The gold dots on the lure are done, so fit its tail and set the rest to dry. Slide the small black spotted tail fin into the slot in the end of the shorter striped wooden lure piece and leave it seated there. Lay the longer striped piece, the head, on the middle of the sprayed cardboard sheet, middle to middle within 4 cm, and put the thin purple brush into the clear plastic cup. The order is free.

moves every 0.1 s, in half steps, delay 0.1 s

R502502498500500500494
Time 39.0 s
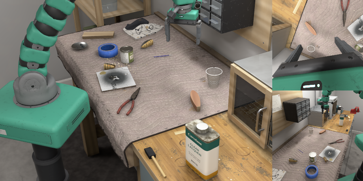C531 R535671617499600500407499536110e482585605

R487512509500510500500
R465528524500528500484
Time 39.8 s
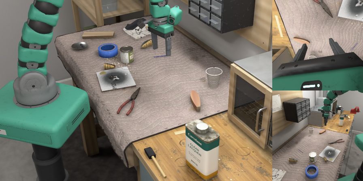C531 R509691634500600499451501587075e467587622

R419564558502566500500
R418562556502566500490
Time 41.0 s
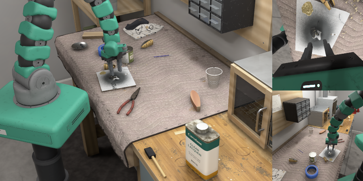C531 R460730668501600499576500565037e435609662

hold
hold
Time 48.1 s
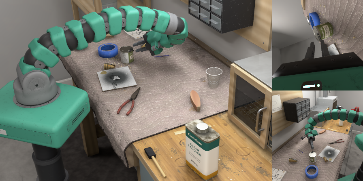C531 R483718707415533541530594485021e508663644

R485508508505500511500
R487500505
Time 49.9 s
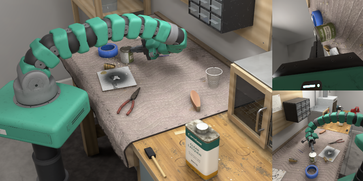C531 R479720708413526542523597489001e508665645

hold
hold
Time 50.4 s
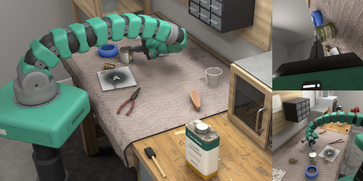C531 R479719708413526542523597489001e508663645

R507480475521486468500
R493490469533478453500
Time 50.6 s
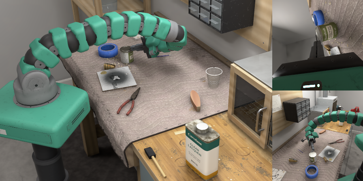C531 R480716707414530542531595496001e507657644

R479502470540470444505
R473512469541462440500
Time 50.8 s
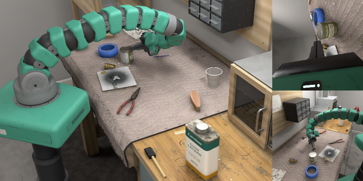C531 R479716704417540539548587512002e503647644

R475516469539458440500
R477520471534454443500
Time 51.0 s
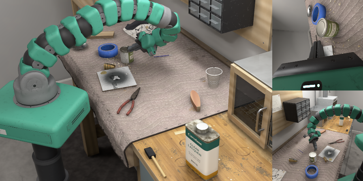C531 R476717701421550536560575528002e500642645

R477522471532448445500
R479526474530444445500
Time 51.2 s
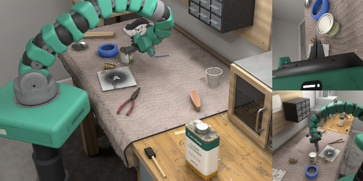C531 R473720697429564530568551553002e490632650

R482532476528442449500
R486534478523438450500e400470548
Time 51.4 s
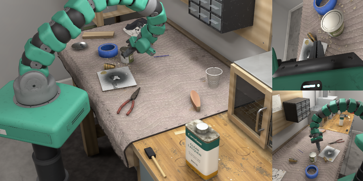C531 R470723694437574525563530571002e482627653

R488536481521436454500e394482549
R492532481514444461500
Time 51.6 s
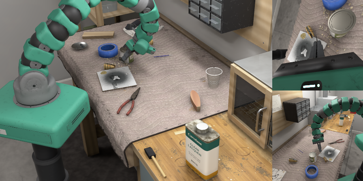C531 R469727692446582518548513587001e472626658

R495526489509456473500
R496512496506474485500
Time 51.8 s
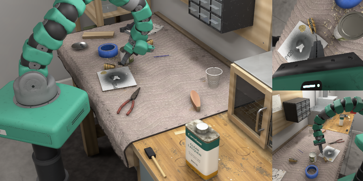C531 R468730690454588513531503595001e467626661

hold
hold
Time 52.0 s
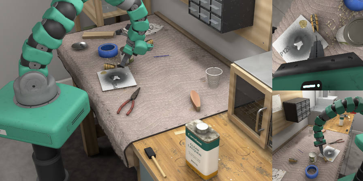C531 R467731690457590511524500597001e465625662

R500502500498500500500
hold
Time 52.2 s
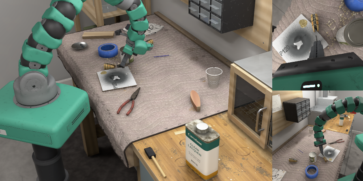C531 R468731690457590511524500597001e465625662

hold
R502504498500510500507
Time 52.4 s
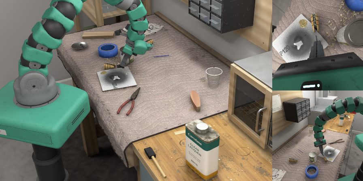C531 R467731690458590510524500597001e465625662

R502508496500518500500
R501512494500514500500
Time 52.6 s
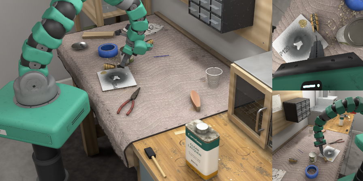C531 R468732690458590512529500596001e465625662

R500512498500508500500
R502512500
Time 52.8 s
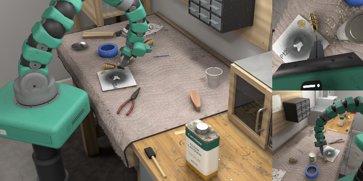C531 R467733689459590514533500594001e465626661

R502510500
R500510502
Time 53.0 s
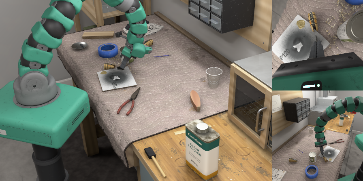C531 R467734689459590515534500594002e465626661

R496510504
R491508505
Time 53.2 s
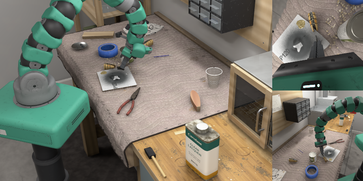C531 R467734689459590515534500594002e465626662

R487508507
R487508505
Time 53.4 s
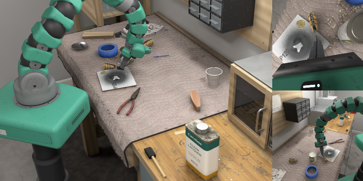C531 R466734690459590515534500594002e464626662

R489508505
hold
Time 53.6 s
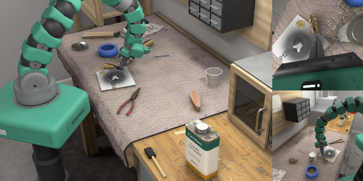C531 R465734690459590515534500594001e463626663

hold
hold
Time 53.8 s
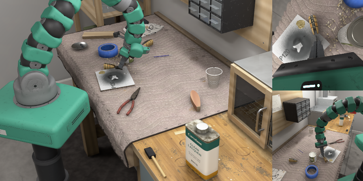C531 R465734690459590515534500594001e463626663

R500502500
R500496502
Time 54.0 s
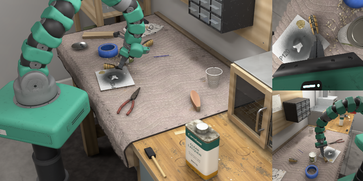C531 R465734690459590515534500594001e463626663

R494494503
R485494504
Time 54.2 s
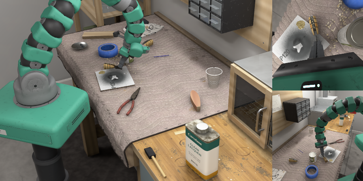C531 R464733691459590515534500594001e462625663

R483498506
R485502504
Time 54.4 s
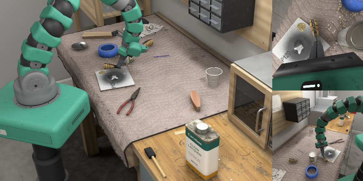C531 R462733692459590515534500594001e460624664

R492506501
R496506502
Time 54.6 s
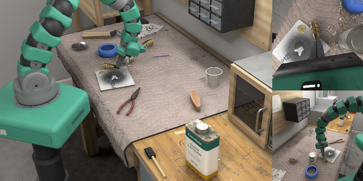C531 R461734692459590515534500594001e459625665

R500504500
hold
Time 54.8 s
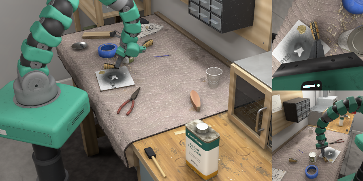C531 R460734692459590514534500594001e459625665

hold
R502500500502498500515
hold
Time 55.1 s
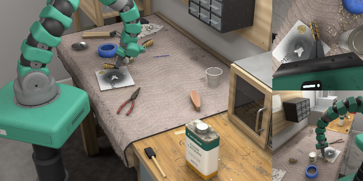C531 R460734692459590515534500594001e459625665

R502500498500500500500
hold
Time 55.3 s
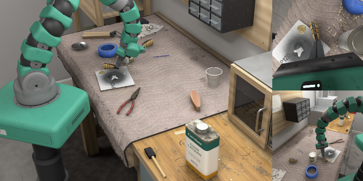C531 R460734692459590515533500594016e459625665

hold
hold
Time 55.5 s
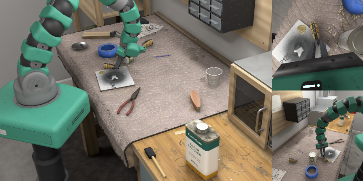C531 R461734692459590515534500594016e459625665

R502490498
R506472499
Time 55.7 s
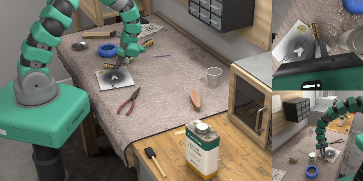C531 R461734692459590515534500594016e459624665

R510444501505492494500
R517418508512480483500
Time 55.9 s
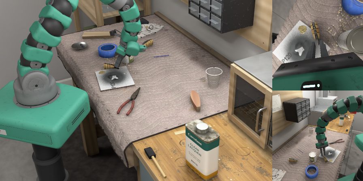C531 R461731692459590515534500594016e459623664

R529418533517468474508e429440507
R545444569520458466500
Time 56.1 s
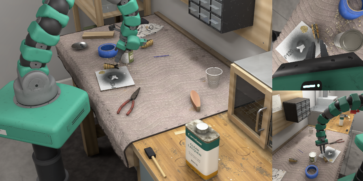C531 R463720694465592517524491597016e451613663

R559474593518454462516
R564490603518456462500
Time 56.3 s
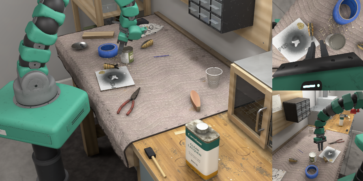C531 R468715702475595518506483598033e449613666

R565498605516458463508
R565500607514458463500
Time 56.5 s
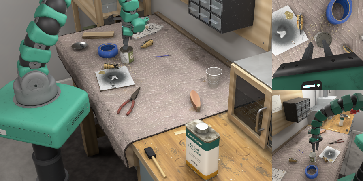C531 R475715714485597520487478597041e451616669

R563500607514458463509
R562498603512458463500e517538530
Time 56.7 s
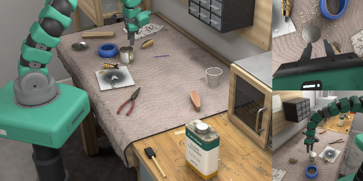C531 R482715725495598521468479592050e455620672

R560508603510458461507e512542541
R558524601509454457500e505554549
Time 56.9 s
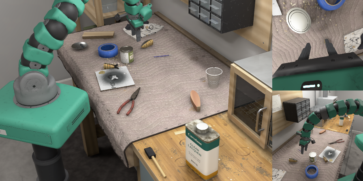C531 R489715736504597523451482585057e459625676

R550542582506456458500e495562544
R529556549504464464500e479556530
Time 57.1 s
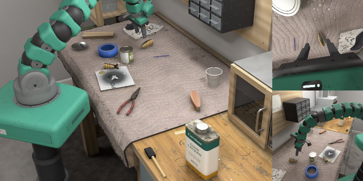C531 R495719746515595526435490575056e461633680

R514548524503476474500
R505526507503488486500
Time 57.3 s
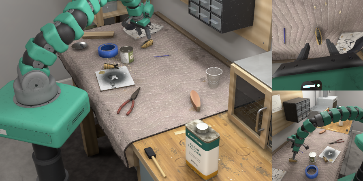C531 R497725750522593528425498566056e460638682

hold
hold
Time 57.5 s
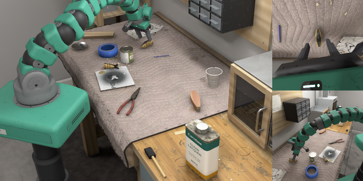C531 R498727751525592530423500564056e459638682

hold
R500502498
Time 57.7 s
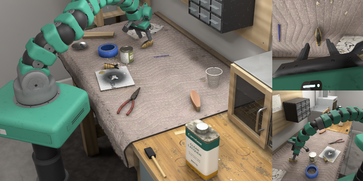C531 R498727751525592530423500564056e459638682

hold
R500502496
hold
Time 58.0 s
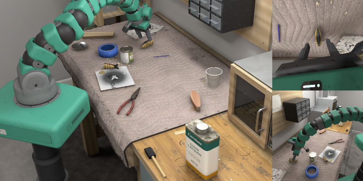C531 R497727751525592530423500564056e459638682

hold
hold
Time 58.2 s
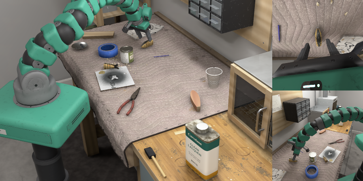C531 R497727751525592530423500564056e459638682

R504514504500510500500
R507528509500518500500
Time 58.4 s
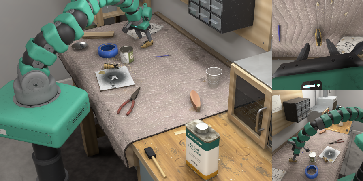C531 R498727751525592530424500565056e459638682

R509540513500520500500
R511540511500518500500
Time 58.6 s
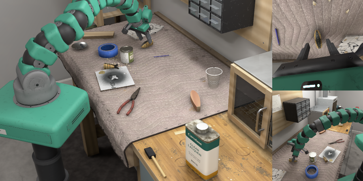C531 R498732752528592527430500572056e459643686

R507532509500512500500
R504522504
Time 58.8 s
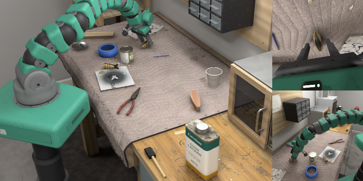C531 R499737754529592525434500575056e460646688

R504506500
hold
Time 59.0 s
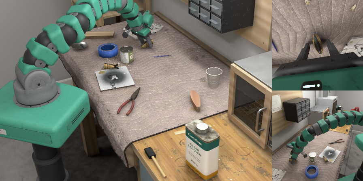C531 R499738754529592525434500575056e460647688

R502498498
R500500498500500500493
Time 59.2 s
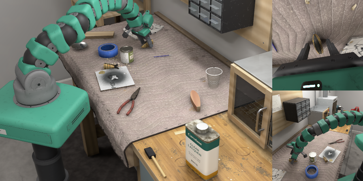C531 R499738754529592525434500575056e460647688

R502500498
R502498498500500500493
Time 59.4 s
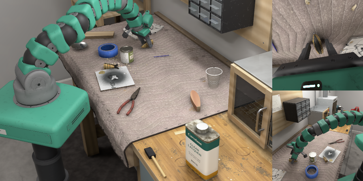C531 R499738754529592525434500575049e460647688

R502498498
R500500498500500500493
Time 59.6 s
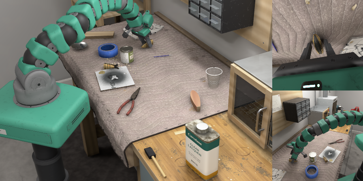C531 R499738754529592525434500575042e460647688

hold
R502498498500500500493
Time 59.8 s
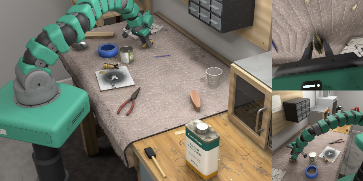C531 R499738754529592525434500575035e460647688

hold
R502500500502500500493
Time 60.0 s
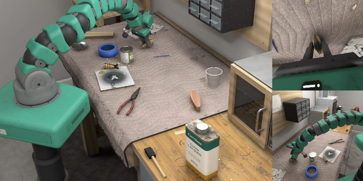C531 R499738754529592525434500575028e460647688

hold
R500500498500500500500
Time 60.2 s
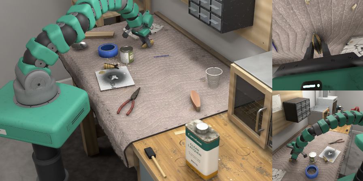C531 R499738754530592526434500575025e460647688

R500500498500500500493
hold
